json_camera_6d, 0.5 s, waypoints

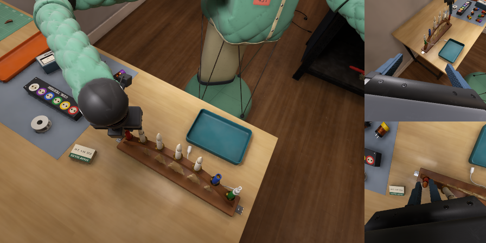R -159 16 597, -7 25 97, 100 2 7, 20. L 415 21 417, -79 46 40, -5 -70 72, 110. Camera 680, 7 -49 -87
{"right": {"position": [-0.159, 0.016, 0.597], "rotation": [0.000, -0.968, 0.251, 0.998, 0.017, 0.066], "gripper": 0.020}, "left": {"position": [0.415, 0.021, 0.417], "rotation": [-0.609, -0.546, -0.575, -0.051, -0.697, 0.715], "gripper": 0.110}}

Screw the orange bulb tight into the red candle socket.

{"right": {"position": [-0.159, 0.015, 0.597], "rotation": [0.135, -0.958, 0.254, 0.990, 0.138, -0.005], "gripper": 0.009}, "left": {"position": [0.414, 0.021, 0.417], "rotation": [-0.609, -0.546, -0.576, -0.050, -0.698, 0.715], "gripper": 0.110}}
